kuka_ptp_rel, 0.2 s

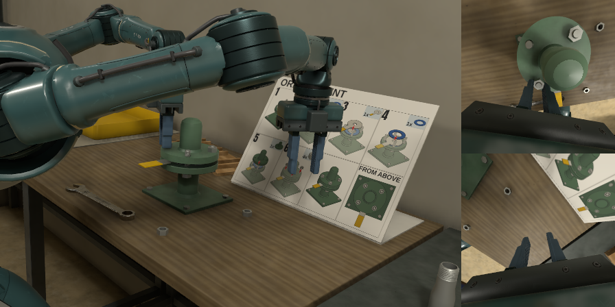R joints 112 27 -110 75 -69 86 -36, 548 -162 146, 1 0 -100, 98 -19 1, 34. L joints 111 38 -100 120 -73 85 75, 362 111 129, 0 -1 -100, -9 -100 1, 18. Torso joints 291. Base. Camera 53 -894 412, 41 87 -28, 91 -40 8

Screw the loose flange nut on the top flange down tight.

L: PTP_REL {A1 -2.42, A2 0.79, A3 2.68, A4 0.18, A5 -1.25, A6 1.86, A7 -25.86}
L: GRIP(15.4)
